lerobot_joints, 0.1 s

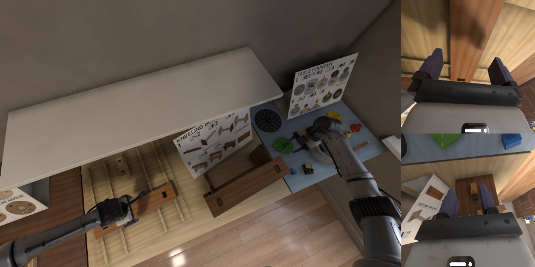R joints 16 48 -17 73 -109 91 65, 439 -477 161, -13 36 -93, -93 -37 -2, 45. L joints 14 65 -74 121 32 -63 -2, 221 313 99, 1 0 -100, -93 -37 -1, 94. Torso joints 604. Base. Head -5 66. Camera 219 -5 890, 41 -4 -91, -9 -100 0
{"right_j1.pos": 16.3, "right_j2.pos": 47.8, "right_j3.pos": -16.8, "right_j4.pos": 73.2, "right_j5.pos": -109.1, "right_j6.pos": 91.1, "right_j7.pos": 65.2, "right_grip.pos": 48, "left_j1.pos": 13.9, "left_j2.pos": 65.0, "left_j3.pos": -74.0, "left_j4.pos": 121.1, "left_j5.pos": 31.7, "left_j6.pos": -62.8, "left_j7.pos": -1.5, "left_grip.pos": 100, "t1.pos": 603.8, "forward.pos": 0.0, "left.pos": 0.0, "turn_left.pos": 0.0, "pan.pos": -4.9, "tilt.pos": 65.9}

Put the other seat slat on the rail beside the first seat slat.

{"right_j1.pos": 16.4, "right_j2.pos": 47.8, "right_j3.pos": -16.8, "right_j4.pos": 73.2, "right_j5.pos": -109.1, "right_j6.pos": 91.1, "right_j7.pos": 65.2, "right_grip.pos": 48, "left_j1.pos": 14.0, "left_j2.pos": 64.4, "left_j3.pos": -74.1, "left_j4.pos": 120.2, "left_j5.pos": 31.9, "left_j6.pos": -62.6, "left_j7.pos": -1.9, "left_grip.pos": 100, "t1.pos": 603.6, "forward.pos": -0.1, "left.pos": 0.2, "turn_left.pos": 0.0, "pan.pos": -4.9, "tilt.pos": 65.9}
